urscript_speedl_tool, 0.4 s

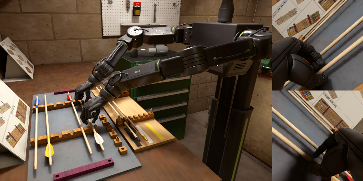R -261 408 861, -16 98 -7, -89 -17 -42, 7, tips 13 25 105, 13 53 106, 6 37 62, -8 34 56, -18 33 50. L -185 408 699, -15 99 -8, 89 17 42, 16, tips 12 -25 104, 20 -53 105, 5 -53 106, -8 -34 55, -18 -33 50. Base. Camera 445, 0 36 93, 100 -1 0

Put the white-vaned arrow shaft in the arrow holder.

speedl(in_tool([-0.006, -0.002, 0.002, 0.00, 0.00, 0.00]), a=5) # right
rq_move(232) # right
set_thumb([0.000, 0.000, 0.000]) # right
set_index([0.000, 0.000, 0.000]) # right
set_middle([0.000, 0.000, 0.000]) # right
set_ring([0.000, 0.000, 0.000]) # right
set_little([0.000, 0.000, 0.000]) # right
speedl(in_tool([0.009, 0.000, 0.001, 0.00, 0.00, 0.00]), a=5) # left
rq_move(205) # left
set_thumb([0.000, 0.000, 0.000]) # left
set_index([0.000, 0.000, 0.000]) # left
set_middle([0.000, 0.000, 0.000]) # left
set_ring([0.000, 0.000, 0.000]) # left
set_little([0.000, 0.000, 0.000]) # left
set_base([0.000, 0.000, 0.000])
